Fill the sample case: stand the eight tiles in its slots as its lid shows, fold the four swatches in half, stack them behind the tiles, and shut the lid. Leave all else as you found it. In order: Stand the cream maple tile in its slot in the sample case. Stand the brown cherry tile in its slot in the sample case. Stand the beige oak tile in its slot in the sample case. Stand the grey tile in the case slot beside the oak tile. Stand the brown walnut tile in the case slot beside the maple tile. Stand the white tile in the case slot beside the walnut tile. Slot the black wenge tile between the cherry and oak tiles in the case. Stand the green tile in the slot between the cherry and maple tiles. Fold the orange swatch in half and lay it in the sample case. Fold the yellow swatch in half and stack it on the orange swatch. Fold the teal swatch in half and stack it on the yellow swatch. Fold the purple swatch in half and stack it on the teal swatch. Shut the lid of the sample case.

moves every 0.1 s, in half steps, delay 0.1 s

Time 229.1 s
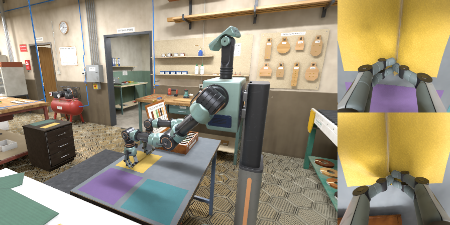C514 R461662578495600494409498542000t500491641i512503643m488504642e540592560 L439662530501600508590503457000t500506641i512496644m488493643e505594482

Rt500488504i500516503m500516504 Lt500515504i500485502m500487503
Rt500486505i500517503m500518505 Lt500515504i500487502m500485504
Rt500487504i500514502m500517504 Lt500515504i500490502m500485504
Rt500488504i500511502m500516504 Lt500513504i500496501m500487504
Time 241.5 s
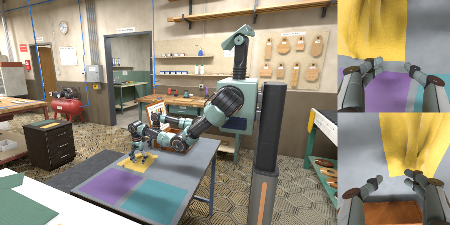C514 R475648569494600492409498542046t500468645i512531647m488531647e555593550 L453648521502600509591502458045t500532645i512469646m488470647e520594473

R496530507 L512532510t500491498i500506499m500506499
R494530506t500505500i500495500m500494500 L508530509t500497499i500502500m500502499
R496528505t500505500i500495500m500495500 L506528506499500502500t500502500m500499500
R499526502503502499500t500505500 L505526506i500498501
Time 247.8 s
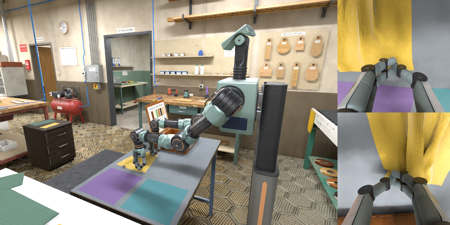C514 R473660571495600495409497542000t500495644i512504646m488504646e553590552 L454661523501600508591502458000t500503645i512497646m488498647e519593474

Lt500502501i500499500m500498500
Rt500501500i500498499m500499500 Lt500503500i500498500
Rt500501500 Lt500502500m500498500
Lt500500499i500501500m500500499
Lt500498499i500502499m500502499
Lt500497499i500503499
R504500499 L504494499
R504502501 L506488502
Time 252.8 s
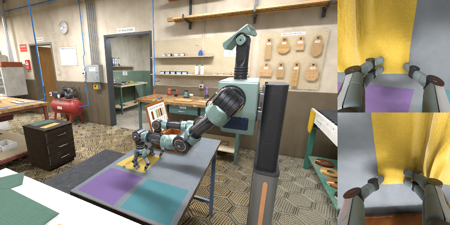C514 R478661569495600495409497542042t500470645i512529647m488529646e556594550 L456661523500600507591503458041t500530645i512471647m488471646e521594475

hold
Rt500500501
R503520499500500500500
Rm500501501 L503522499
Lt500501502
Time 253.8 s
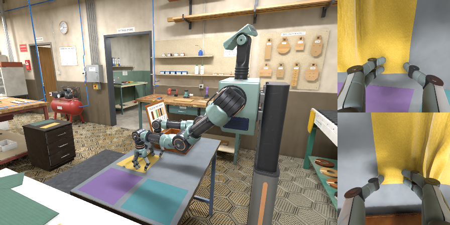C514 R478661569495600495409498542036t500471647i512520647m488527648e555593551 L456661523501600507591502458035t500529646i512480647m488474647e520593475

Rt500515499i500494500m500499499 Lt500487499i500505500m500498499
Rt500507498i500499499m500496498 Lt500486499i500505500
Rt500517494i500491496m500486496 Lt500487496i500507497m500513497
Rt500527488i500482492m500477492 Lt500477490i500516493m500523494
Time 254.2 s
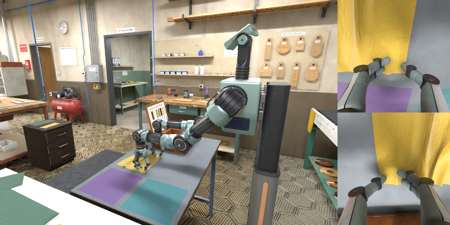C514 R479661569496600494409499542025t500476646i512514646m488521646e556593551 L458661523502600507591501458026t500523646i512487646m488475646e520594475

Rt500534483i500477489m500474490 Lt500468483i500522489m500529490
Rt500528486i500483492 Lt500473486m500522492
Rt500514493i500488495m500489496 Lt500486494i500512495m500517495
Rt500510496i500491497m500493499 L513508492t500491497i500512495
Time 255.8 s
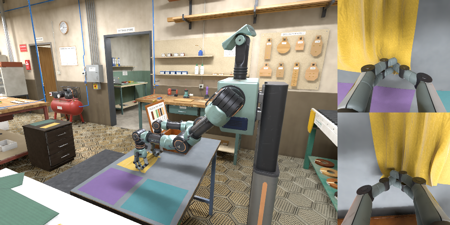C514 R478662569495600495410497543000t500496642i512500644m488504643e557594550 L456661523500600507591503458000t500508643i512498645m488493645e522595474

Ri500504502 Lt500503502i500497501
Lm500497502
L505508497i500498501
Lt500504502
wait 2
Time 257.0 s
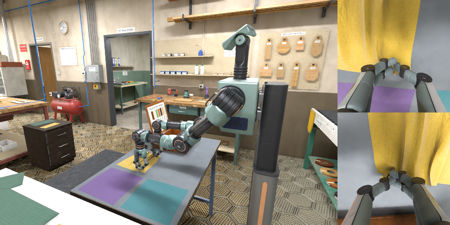C514 R477662570495600495410497543000t500497642i512499645m488503644e556594550 L456661523500600507591503458000t500507643i512499645m488493645e521595474

Rt500505498 Lt500492497i500506497
hold
R505502497 Li500506497
Rt500505498 L507504498m500507498
R504500499 L505502497
R504498499
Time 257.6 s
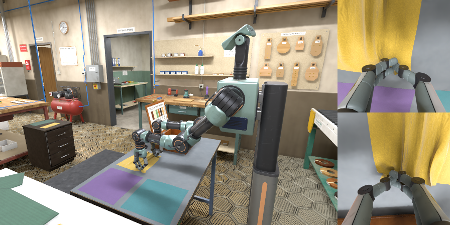C514 R477662570495600495410497542000t500498642i512499645m488503644e557594550 L456661523500600507591503458000t500506643i512500645m488494645e522595475

Ri500494497m500495498 L506500495
R503496499 L508498496t500493496i500506497
Rt500505498
R503494499 L504496499
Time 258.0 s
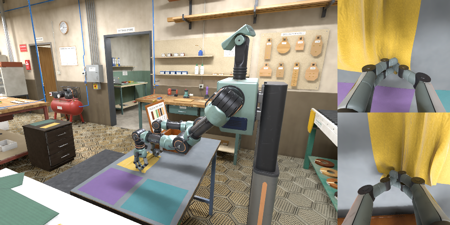C514 R478661570495600495409498542000t500498642i512499645m488503644e557595550 L456661523500600507591503458000t500506643i512500645m488494645e522595474

R503494499
R503494499 L502494501t500493497
R503492499 L503490499
R503488499 L501486498
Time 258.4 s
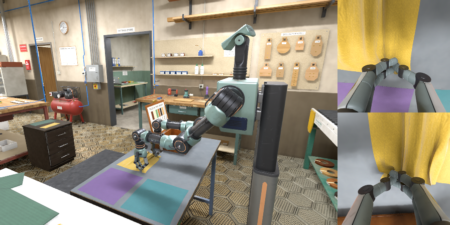C514 R478661570495600495409498542000t500498642i512499645m488503644e557595550 L456661523501600507591502458000t500505643i512501645m488495645e522595474

R503484499 L503484499
R503482499 L502482501i500506497
R503484499 L503484499
R503484499 L501484498m500507497
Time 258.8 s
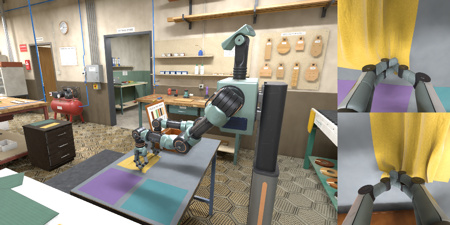C514 R478658570495600495409498542000t500498642i512499645m488503644e557595549 L456658523501600507591503458000t500505643i512501644m488495645e523595475

R503486499t500500501i500499499m500498500 L503486499
Rt500495502i500503501m500502501
Ri500504501m500502501
Li500506498
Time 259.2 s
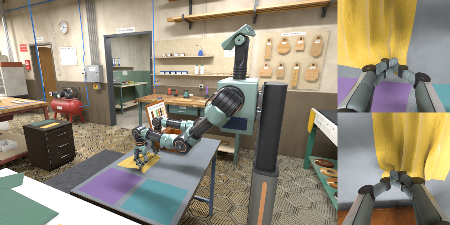C514 R478656569495600495409498542000t500497643i512500645m488504645e557595549 L456656523501600507591503458000t500505643i512501644m488495645e523595475

Rt500496501
Ri500503501 Lt500493497
Rt500495501 Li500506497
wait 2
Ri500504501m500500501
Rm500499500
Rm500499500
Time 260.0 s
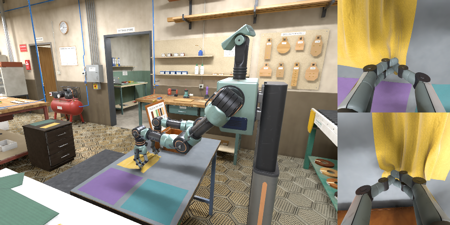C514 R478656569495600495409498542000t500493643i512503646m488505646e557595549 L456656523501600507591503458000t500505643i512502645m488495645e523595475

Rt500504499i500497499m500496498 Li500506497
Rt500509497i500492497m500493497
Rt500510496i500492496 Lt500493497
Rt500506498i500495498m500496498
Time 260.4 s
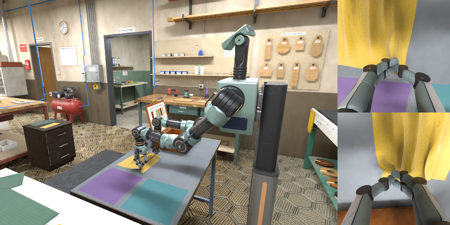C514 R478656569495600495409498542000t500494643i512503646m488504645e557595549 L456656523501600507591503458000t500505643i512502645m488495645e523595475

Rt500498501i500501500m500501500
Rm500502500 Lm500508497
Rt500498501
Lt500492496
Ri500499500 Li500507497
Rt500502500i500498500m500498500
Rt500507497i500494497m500495498
Rt500510495i500491496m500492497
Rt500503498i500496498m500498499
Rt500498501i500500501m500501501
hold
hold
Ri500499499
hold
Rt500501500
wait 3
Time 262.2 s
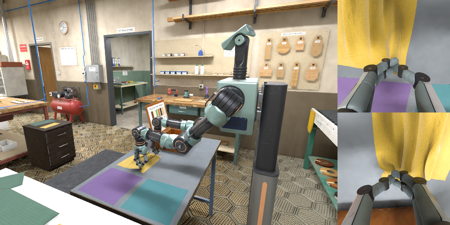C514 R478656569495600495409498542000t500494644i512503646m488504646e557595549 L456656523501600507591503458000t500505643i512502645m488495646e523595475

hold
hold
hold
hold
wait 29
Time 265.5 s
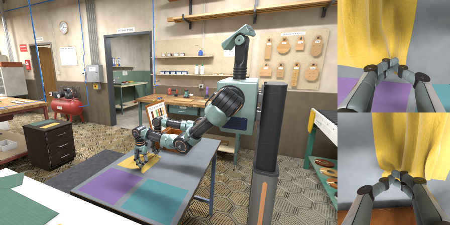C514 R478656569495600495409498542000t500494644i512503646m488504646e557595549 L456656523501600507591503458000t500505643i512502645m488495646e523595475

hold
hold
hold
hold
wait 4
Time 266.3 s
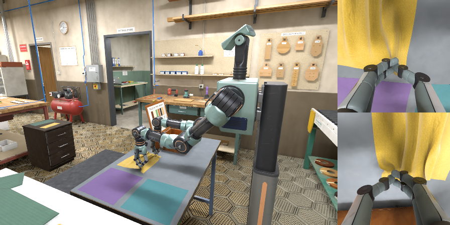C514 R478656569495600495409498542000t500494644i512503646m488504646e557595549 L456656523501600507591503458000t500504643i512502645m488495646e523595475

hold
hold
hold
hold
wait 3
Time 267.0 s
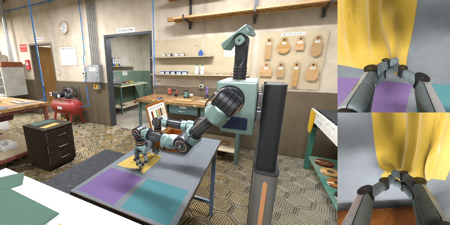C514 R478656569495600495409498542000t500494644i512503646m488504646e557595549 L456656523501600507591503458000t500504643i512502645m488495646e523595475

hold
hold
hold
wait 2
R509500497497500501500 L503502499
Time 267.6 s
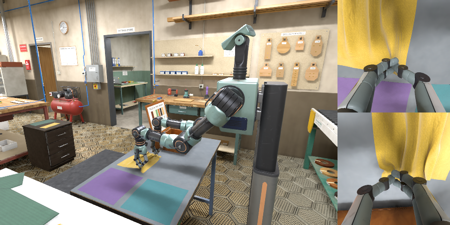C514 R478656569495600495409498542000t500494644i512503646m488504646e557595549 L456656523501600507591503458000t500504643i512502645m488495646e523595475

R519504493 L503508497
R523510493 L503512497
R521514492 L503514499
R514516494 L503514499
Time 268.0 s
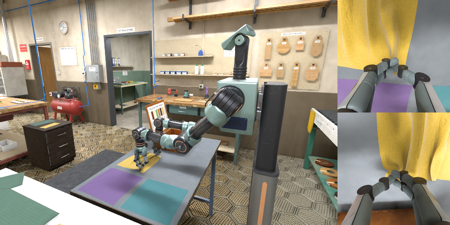C514 R481658568494600493409498542000t500494644i512503646m488504646e560598547 L457658523501600507591502458000t500504643i512502645m488495646e523595474

R509518497 L501512498
R505514497 L503510499
R503512499t500502499i500495499m500499499 L503508499
R502506501t500507497i500491497m500495497 L503506499
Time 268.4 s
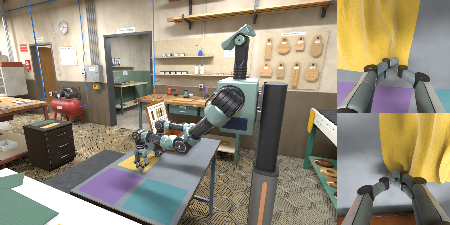C514 R482661568494600494409498542000t500494644i512503646m488504645e561599547 L456661523501600507591503458000t500504643i512502645m488495646e522595474

R504506501t500510496i500489496m500493497 L503504499
R505506504498500499500
R508506507 L503504499
R510506507
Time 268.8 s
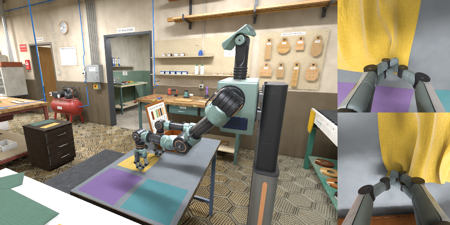C514 R482661568494600493409498542000t500496644i512500646m488502645e561599548 L456661523500600507591503458000t500504643i512502645m488495646e522595474

R510504507
hold
R507506504
hold
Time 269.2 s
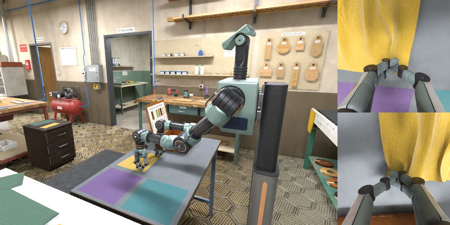C514 R483661569494600493409497542000t500496644i512500646m488502645e562599548 L456661523500600507591503458000t500504643i512502645m488495646e522595474

hold
B496500500
B484500500
Rt500509496 B467500500
B453500500
Ri500490495 B448500500
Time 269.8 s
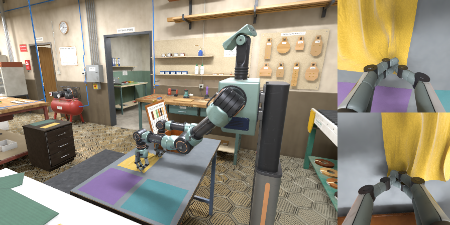C514 R488661567494600493410497542000t500497644i512501647m488504645e572599543 L461661521500600507591503458000t500504643i512502645m488494646e532595470

Rm500492497 B451500500
B464500501
B483500501
hold
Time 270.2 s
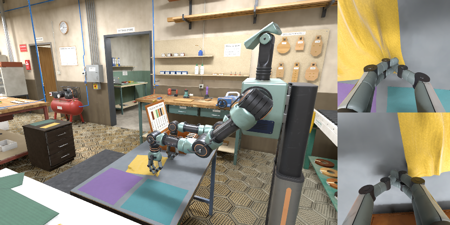C514 R509661557494600493409497542000t500497644i512501646m488503645e586599537 L482661511500600508591504458000t500504643i512502645m488495646e546595463

hold
Rt500508496i500495496m500495498
Rt500509496i500494496m500494498
Rt500510495
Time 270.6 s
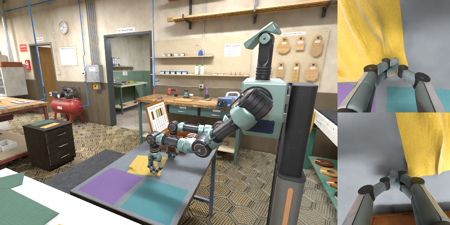C514 R507661558495600493409498542000t500496644i512501646m488501645e585599537 L480661512500600507591503458000t500505643i512502645m488497645e545595463

hold
hold
R500490500 L500498500
R496480499
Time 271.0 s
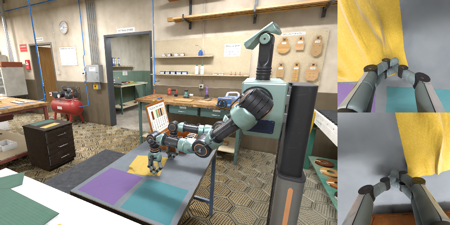C514 R506661558495600493409498542000t500496644i512501646m488501645e585599537 L480661512500600507591503458000t500505643i512502645m488497645e545595463

R487474500502500501500i500493496m500494497
R479474500503500499500
R466482500505500497500
R455490502505500497500
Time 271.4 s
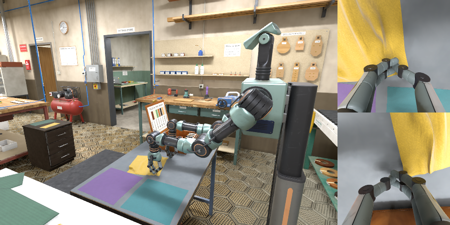C514 R503657559495600494409498542000t500496644i512501646m488502645e580595538 L480661512501600507591503458000t500505643i512502645m488497645e545595463

R455502504505500497500 L503500499
R460508506
R473514504t500503499i500497499m500498499
R489516503502500501500t500499501i500501500m500502501
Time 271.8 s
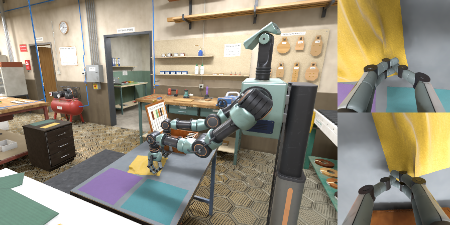C514 R494658560497600497409499542000t500497644i512501646m488502645e571583543 L480661512500600507591503458000t500505643i512502645m488497645e545595463

R497516501t500499500
R503512499t500499500m500501500
R503508499i500496500
R507508498t500504498i500492498m500497499
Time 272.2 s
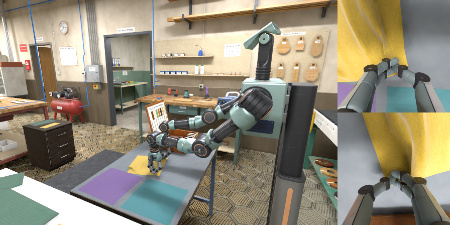C514 R492661560497600498409498542000t500495644i512503646m488503645e569580544 L480661512500600507591503458000t500505643i512502645m488497645e545595463

R509508497t500510496i500489496m500493497
R516508495t500511495i500489495
R521508494
R525508493
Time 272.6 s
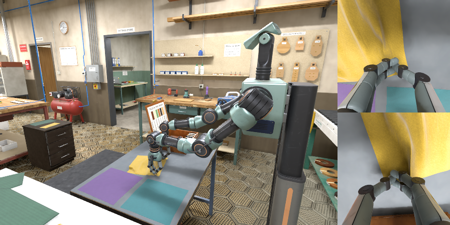C514 R492661560496600498409497542000t500497644i512501646m488502645e570583543 L480661512501600507591502458000t500505643i512502645m488497645e545595463

R525508493499500497500
R525508493
R523508493
R523508495
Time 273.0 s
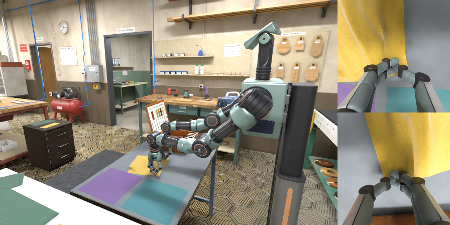C514 R495661560496600498410497543000t500497644i512501646m488502645e574588541 L480661512501600507591503458000t500505643i512502645m488497645e545595463

R523508495499500497500
R523508495
R523508495498500499500
R523508495
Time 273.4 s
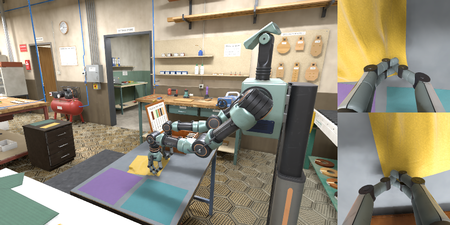C514 R498661559496600497410497543000t500497644i512501646m488502645e577591540 L480661512501600507591503458000t500505643i512502645m488497645e545595463

R523508495
R523508495t500508496
R523508495
R523508495497500497500
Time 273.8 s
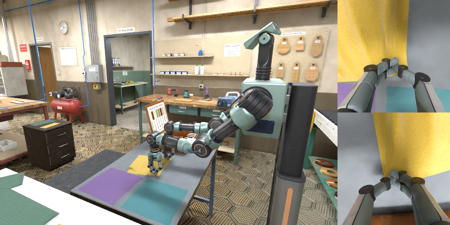C514 R500661559495600497410497543000t500497644i512501646m488503645e580594538 L480661512501600507591503458000t500505643i512502645m488497645e545595463

R523508495
R523508495
R523508495498500499500m500493497
R523508495
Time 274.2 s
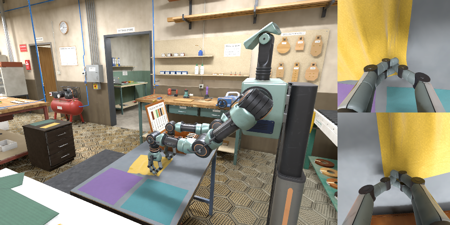C514 R503661558495600496410497543000t500497644i512501646m488503645e582597537 L480661512501600507591503458000t500505643i512502645m488497645e545595463

R523508495496500499500
R521508494
R520508496496500499500
R523508495
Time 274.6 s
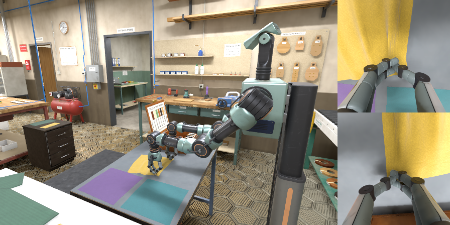C514 R505661558494600495410497543000t500497644i512500646m488503645e585599536 L480661512501600507591503458000t500505643i512502645m488497645e545595463

R523510495496500499500
R521510494
R518510495
hold
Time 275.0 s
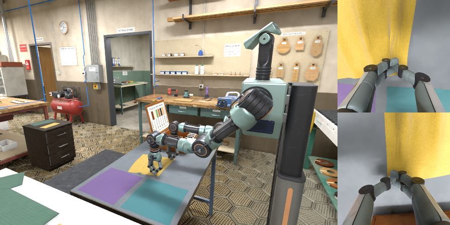C514 R507661557493600493410497543000t500497644i512500646m488503645e587600536 L480661512501600507591503458000t500505643i512502645m488497645e545595463

hold
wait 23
R509502499 L503496499
R506494500 L503494499
R502486501 L503490499501502498500
